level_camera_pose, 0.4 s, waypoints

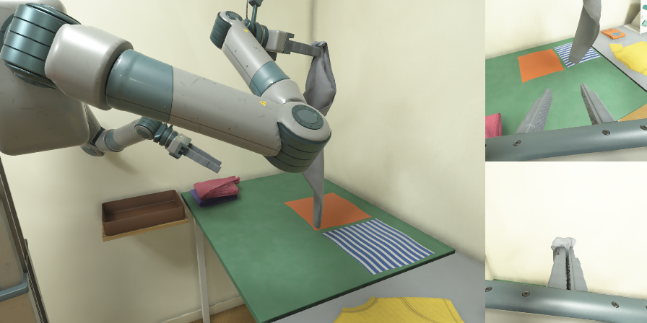R 191 14 929, 86 20 46, 46 8 -89, 4. L -99 374 1036, 83 55 -3, 4 -11 -99, 58. Base. Camera 1414, -1 33 94, 100 3 0
R548503482586520546546508411004 L475593509583555497504489401058 B500500500

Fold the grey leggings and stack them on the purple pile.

R547503484586520546546507411000 L475594510583555497504489401058 B498487500
